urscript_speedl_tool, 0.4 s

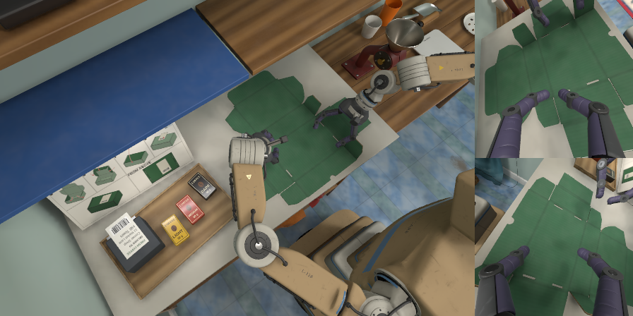R 298 928 462, -50 82 -28, -79 -30 54, 79, tips 0 -48 146, 0 47 147. L 119 921 419, 43 80 42, 35 29 -89, 13, tips 0 15 144, 0 -14 144. Base. Camera 1874, 0 93 38, 100 0 0

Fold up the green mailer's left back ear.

speedl(in_tool([-0.008, 0.057, 0.078, 0.14, 0.14, 0.89]), a=5) # right
rq_move(94) # right
set_thumb([0.000, 0.000, 0.000]) # right
set_index([0.000, 0.000, 0.000]) # right
speedl(in_tool([-0.145, -0.030, -0.033, 0.15, -0.16, 1.06]), a=5) # left
rq_move(248) # left
set_thumb([0.000, 0.001, -0.001]) # left
set_index([0.000, 0.002, 0.001]) # left
set_base([0.000, 0.000, 0.000])
